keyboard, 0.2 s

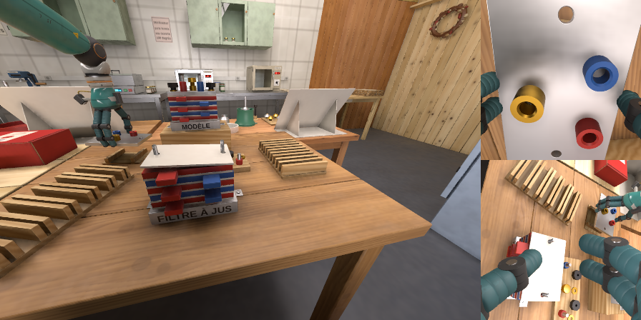R -53 -101 189, -70 67 25, -28 -58 76, 30, tips 0 -24 145, 12 23 147, -12 23 146. L -400 167 512, 1 100 1, -5 -1 100, 93, tips 0 55 146, 12 -55 147, -12 -55 148. Base. Head 28 27. Camera 251, 0 45 89, 100 0 0

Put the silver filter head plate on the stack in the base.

L> x15 index 0 1 0
